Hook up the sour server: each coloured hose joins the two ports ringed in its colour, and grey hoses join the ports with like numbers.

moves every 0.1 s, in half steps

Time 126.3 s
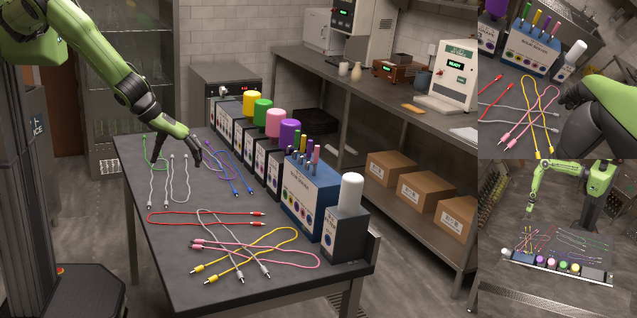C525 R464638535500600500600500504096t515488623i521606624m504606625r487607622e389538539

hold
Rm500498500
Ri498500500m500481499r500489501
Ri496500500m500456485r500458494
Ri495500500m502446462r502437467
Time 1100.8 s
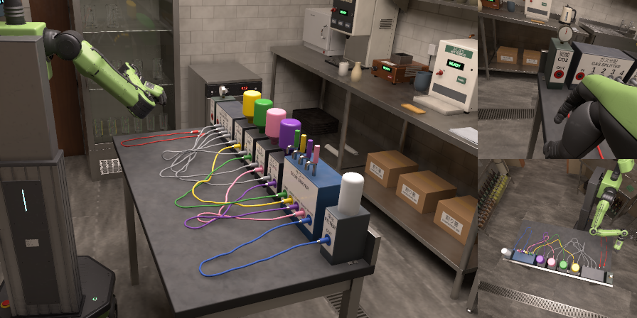C525 R411682776511593534599491491017t515524625i515570626m506543574r490540566e408656695

hold
hold
hold
hold
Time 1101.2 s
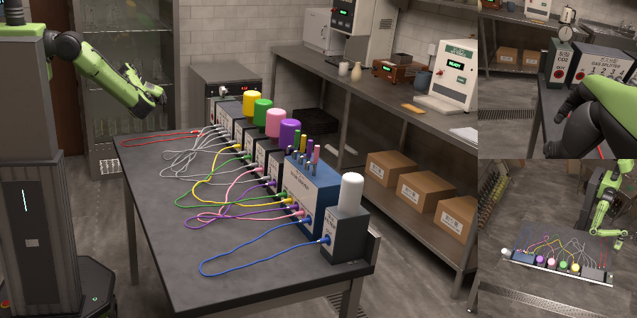C525 R412682776511593534599491491017t515524625i515570626m506543574r490540566e408656695

R513504494503508499500
R530506487507516497500
R542506480511524495500
R549508477512528493500
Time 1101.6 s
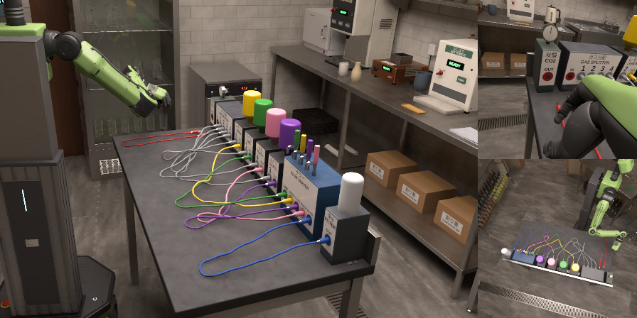C525 R419683773519591537597489477017t515524625i515570626m506543574r490540566e411653693

R553508475512530493500
R554506476514530493500
R554504476516530491500
R554502476516530491500
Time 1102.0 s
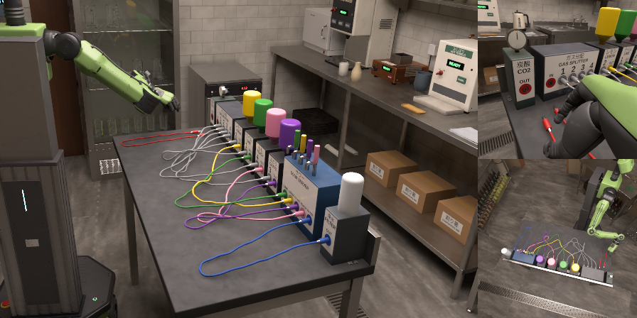C525 R431684768533585541588488454017t515524625i515570626m506543574r490540566e415649690

R554502473514528490500
R553502475514528490500
R553504475516530491500
R552504477516530491500
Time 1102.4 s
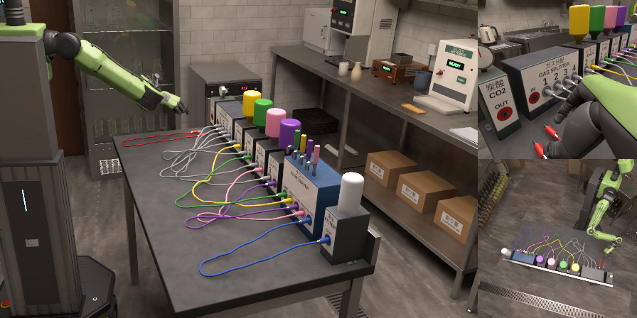C525 R443685763549577541575488435017t515524625i515570626m506543574r490540566e418645689

R547510476513530492500
R542518477511532495500
R533526479507532500500
R522532481505532503500
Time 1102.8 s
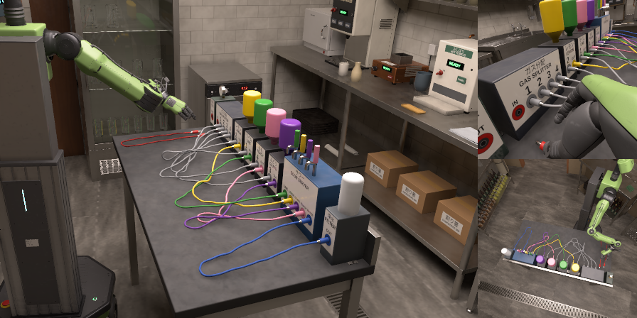C525 R452689758559573534557492418017t515524625i515570626m506543574r490540566e416647691

R510538485504530505500
R501540488502526508500
R493536493499522509500
R489528498499516509500
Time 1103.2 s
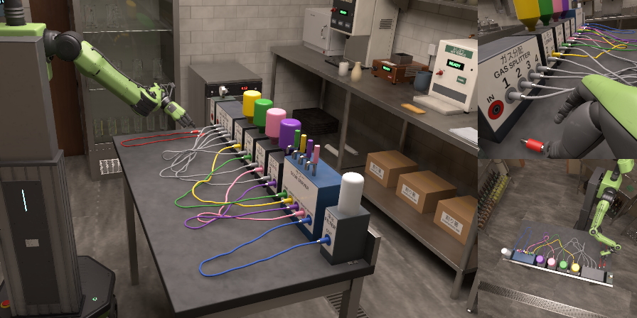C525 R452698755560576523541495409017t515524625i515570626m506543574r490540566e411653695

R493516500
hold
hold
hold
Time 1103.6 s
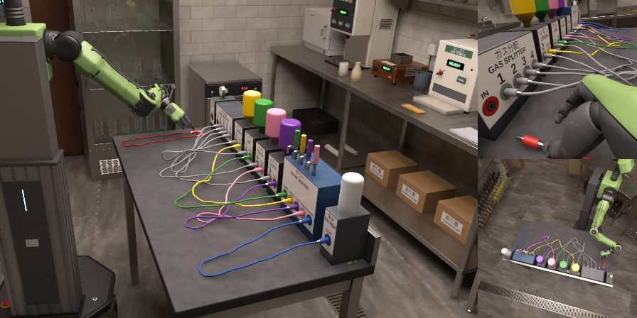C525 R452699755560577522539496408017t515524625i515570626m506543574r490540566e409654697

R514496507500502500500
R532494514500504500500
R543494519499506502500
R545498515501506503500
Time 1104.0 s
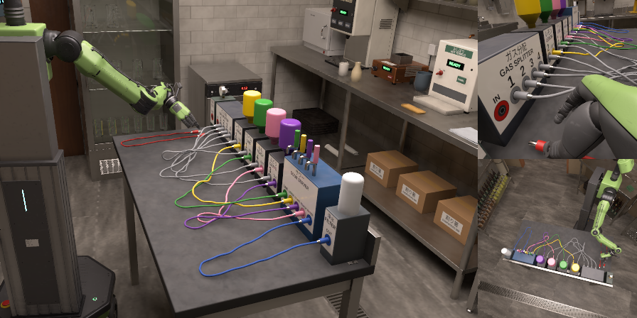C525 R459698758560578520536496407017t515524625i515570626m506543574r490540566e409653701

R534514510502504504500
R518530505504502505500
R508536503504500505500
R503534499502498504500
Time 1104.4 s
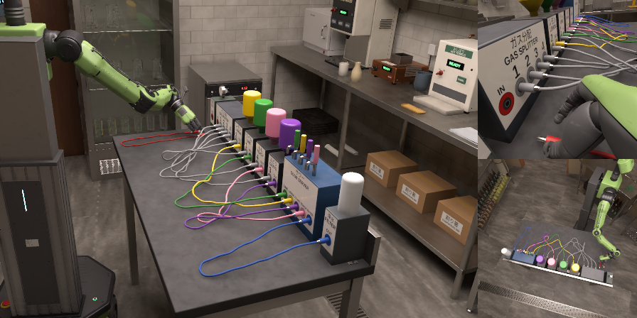C525 R463705759557579520535499406017t515524625i515570626m506543574r490540566e408653704

R501532498503498502500
R500528500503498502500
R500522500
R500516500501500503500
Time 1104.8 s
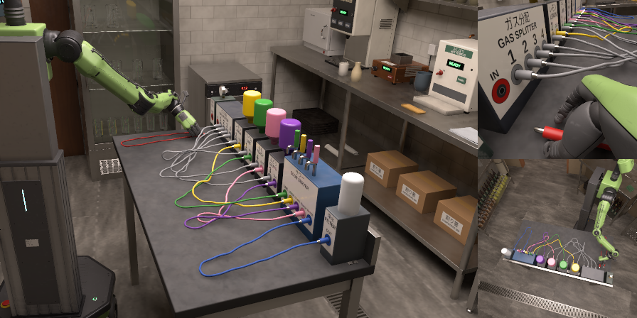C525 R463710759555580522536501407017t515524625i515570626m506543574r490540566e406655704

hold
R499504502
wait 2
Rt500506500i500494500
hold
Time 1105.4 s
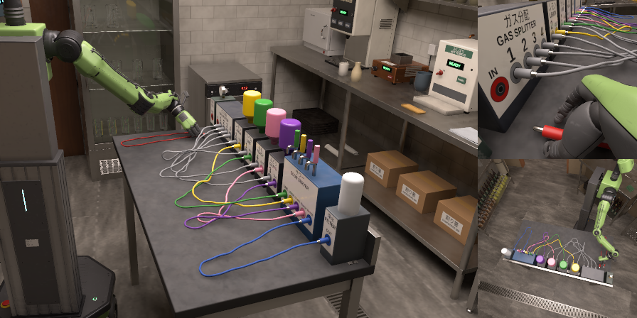C525 R463710759555580522536501407016t515525625i516569626m506543574r490540566e406655705

Rt500506500i500493500
Rt500505500i500493500
Ri500493500
Rt499505500i500492499
